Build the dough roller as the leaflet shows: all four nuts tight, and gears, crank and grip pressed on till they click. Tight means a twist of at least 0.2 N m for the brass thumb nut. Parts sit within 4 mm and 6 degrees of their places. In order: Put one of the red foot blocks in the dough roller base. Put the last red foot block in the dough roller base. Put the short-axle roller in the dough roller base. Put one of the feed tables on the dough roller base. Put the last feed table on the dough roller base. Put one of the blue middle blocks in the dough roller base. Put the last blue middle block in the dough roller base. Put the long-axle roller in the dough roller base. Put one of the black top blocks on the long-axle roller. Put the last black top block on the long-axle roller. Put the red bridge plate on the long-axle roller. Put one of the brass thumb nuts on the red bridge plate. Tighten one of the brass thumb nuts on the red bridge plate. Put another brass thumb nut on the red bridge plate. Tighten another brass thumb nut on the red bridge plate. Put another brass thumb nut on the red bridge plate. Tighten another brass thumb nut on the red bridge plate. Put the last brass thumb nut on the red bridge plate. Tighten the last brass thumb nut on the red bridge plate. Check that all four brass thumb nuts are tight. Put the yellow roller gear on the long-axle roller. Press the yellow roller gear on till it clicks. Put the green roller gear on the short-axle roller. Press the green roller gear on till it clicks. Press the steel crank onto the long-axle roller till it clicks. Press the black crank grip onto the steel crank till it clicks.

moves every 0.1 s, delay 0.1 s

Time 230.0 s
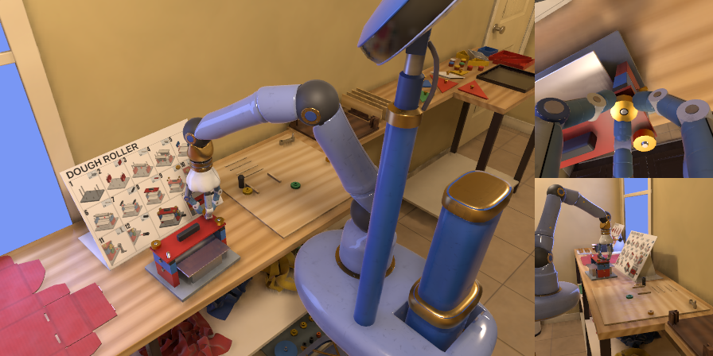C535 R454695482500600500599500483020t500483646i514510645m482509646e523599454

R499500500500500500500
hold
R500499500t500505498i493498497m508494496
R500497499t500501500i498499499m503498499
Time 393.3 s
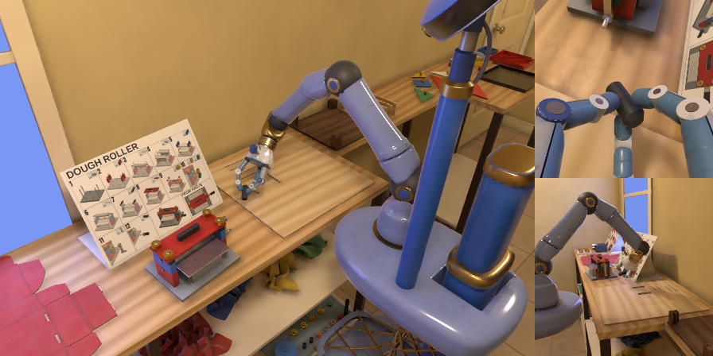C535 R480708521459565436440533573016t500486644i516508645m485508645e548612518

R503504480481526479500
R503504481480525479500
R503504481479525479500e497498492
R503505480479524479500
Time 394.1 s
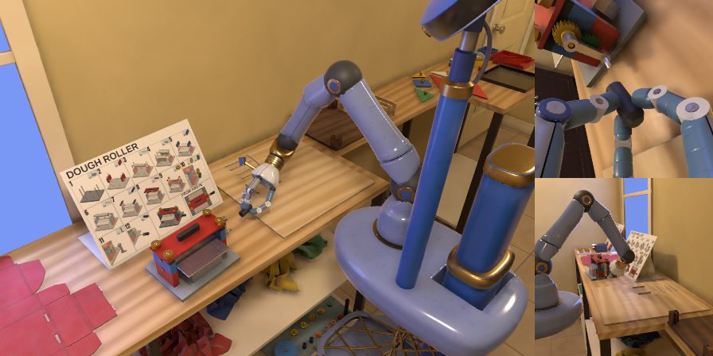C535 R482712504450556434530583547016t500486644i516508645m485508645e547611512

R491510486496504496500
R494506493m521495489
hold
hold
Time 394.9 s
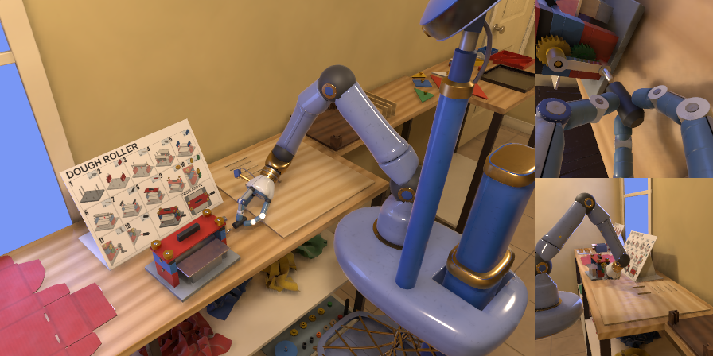C535 R477717496448555434542583536016t500487644i516508645m485508645e543613511

R496501496t500507496
R497500497
R498500497
R498499497
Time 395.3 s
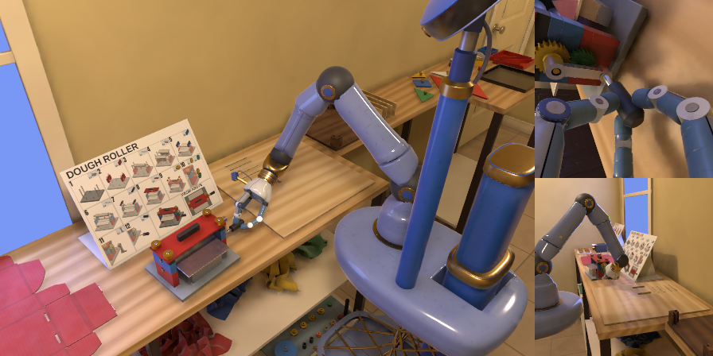C535 R475718494448555435542583536016t500487644i516508645m485508645e542613510

R497499496t500507497
R497500496
R498500497
hold
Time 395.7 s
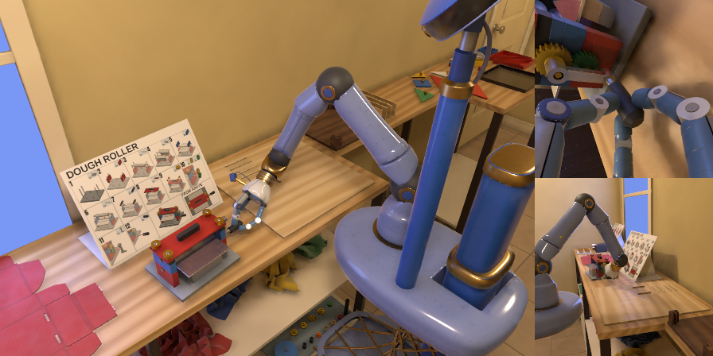C535 R474718493448555435542583536016t500487644i516508645m485508645e542613509

hold
hold
R498500499
R497500497i478494488
R496500496t500506497
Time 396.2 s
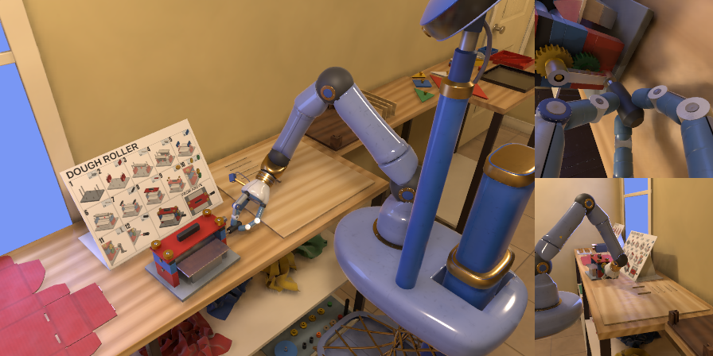C535 R474718492448555435542583536016t500487644i516508645m485508645e541613509

R496499496
R496500496i479494489
R497500496m521495489
R497500496
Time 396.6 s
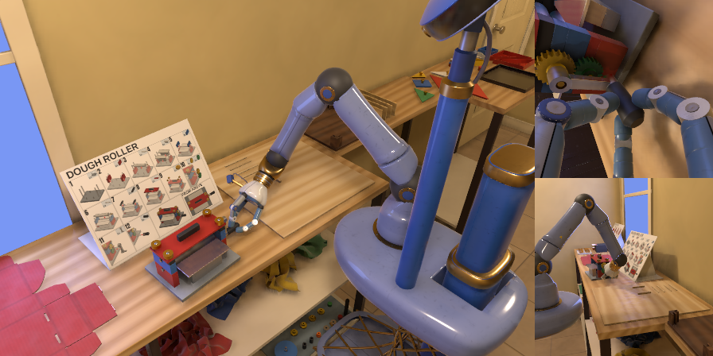C535 R472718490448555435542583536016t500487644i516508645m485508645e541614509

R498499497i478494488
R498500497
hold
R498500497m521495489
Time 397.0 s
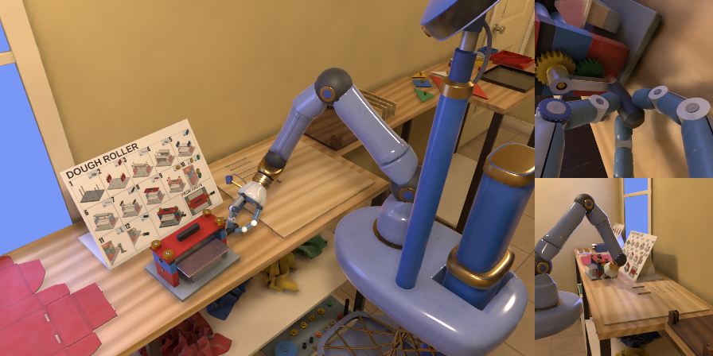C535 R471718490448555435542583536016t500487644i516509645m485508645e541614508

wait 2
Rt500505498
R499500498
R500500499
R501500500
R501500501
R501500501
R502500502
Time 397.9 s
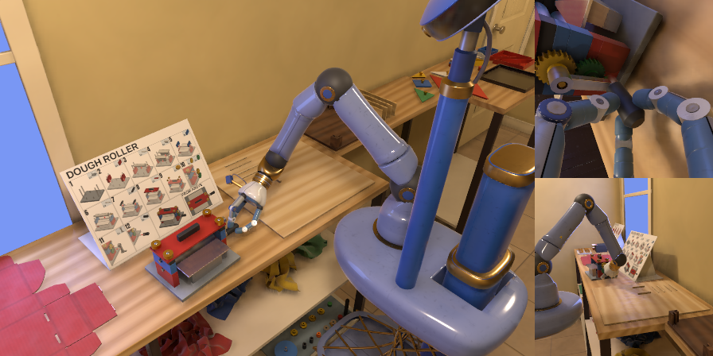C535 R472717490448555435542583536016t500487644i516509645m485508645e541614508

hold
R501500501m522495488
Rt500505498
hold
Rt500504498i484494491m516494492
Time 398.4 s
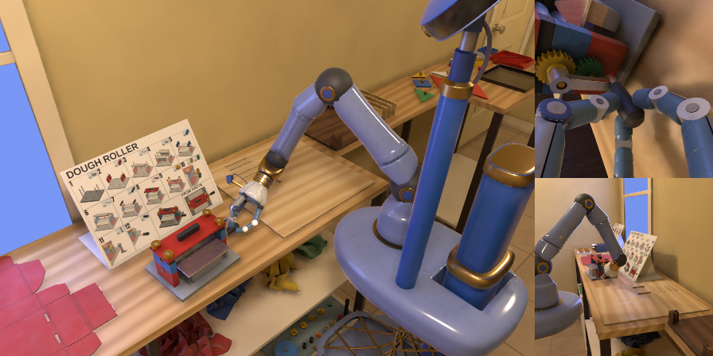C535 R472718490448555435542583536016t500487644i516508645m485508645e541614508

Rt500501500i494498498m506499498
Rt500499500i500501500m500501500
Ri501501500m499501500
Rt500498500i501501500m499501500
Rt500498500i501502500m499502500
Rt500493500i505504500m496504500
Rt500491501i506504500m495504500
Rt500492501i504503500m495503500
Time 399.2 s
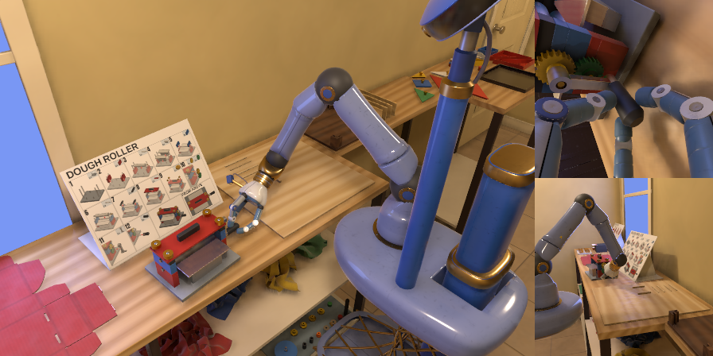C535 R472718490448555435542583536025t500482645i519511646m482510646e541614508

Rt500495502i501501501
Rt500497501i500500501
R501499501
R502498503
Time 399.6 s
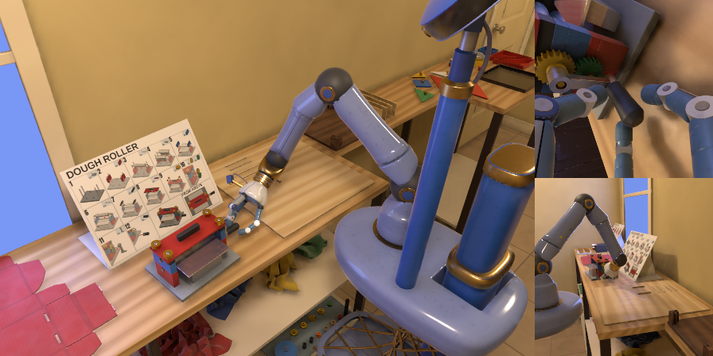C535 R472718490448555435542583536037t500474646i523513647m477513646e541614508

R505494506
R508488509
R512476513
R515466516e522481493
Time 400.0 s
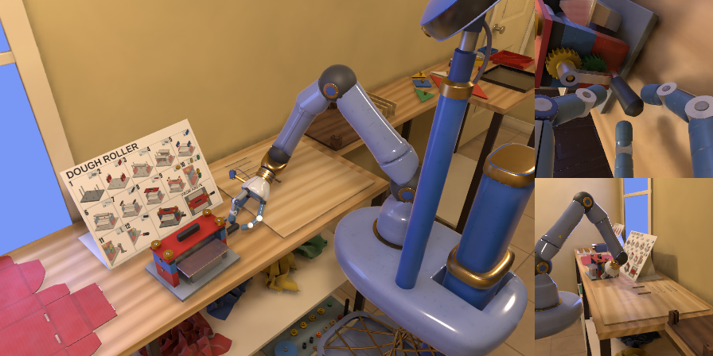C535 R475714493448555435542583536037t500473646i523513647m477513646e543612509

R516458517e526479491
R515457516e527480492
R513463514e523484493
R509473510
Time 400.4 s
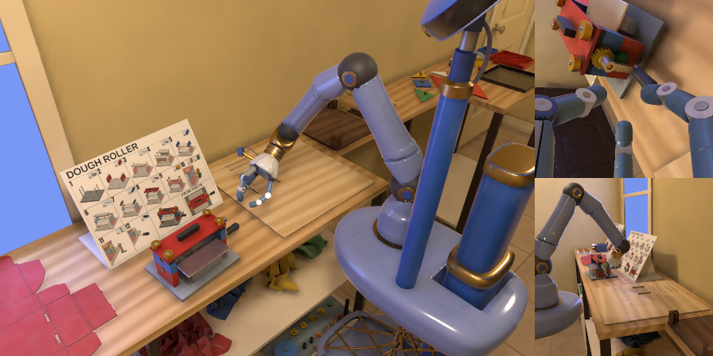C535 R481697501447555435542583536037t500473646i523513647m477513646e554603505

R504486505
hold
R500499500
R500499500499500501500
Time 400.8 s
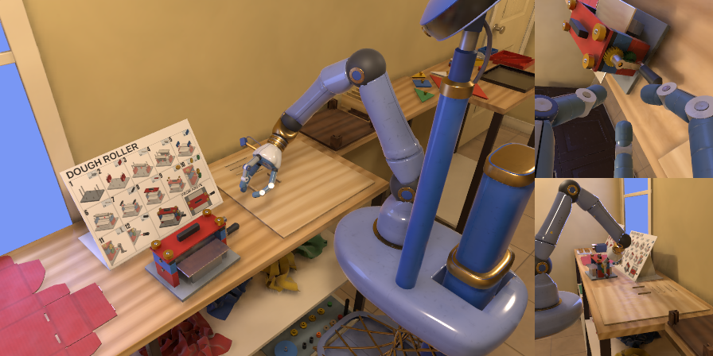C535 R483692503448555435542583536037t500473646i523513647m477513646e559600504

hold
hold
hold
hold
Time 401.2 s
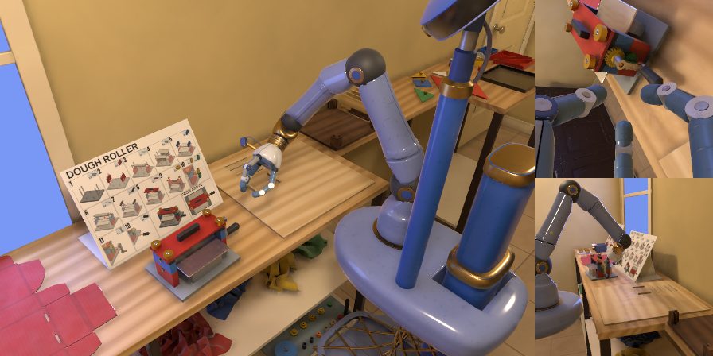C535 R483691503447554434542584535037t500473646i523513647m477513646e559600504

hold
hold
hold
hold
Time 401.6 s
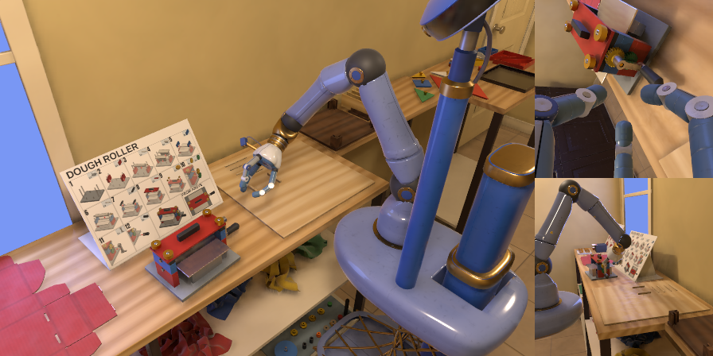C535 R483691503447554434542584535037t500473646i523513647m477513646e559600504

hold
hold
hold
hold
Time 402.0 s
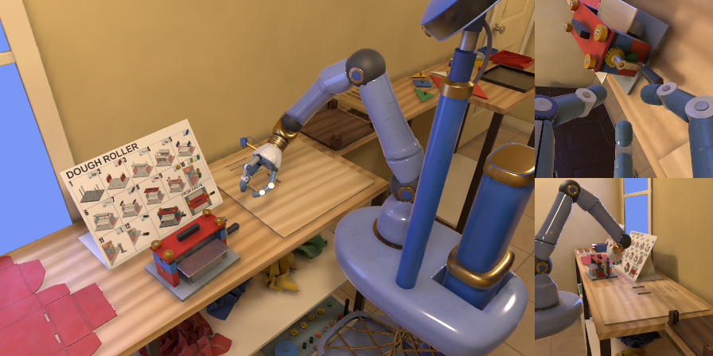C535 R483691503447554434542584535037t500473646i523513647m477513646e559600504

done
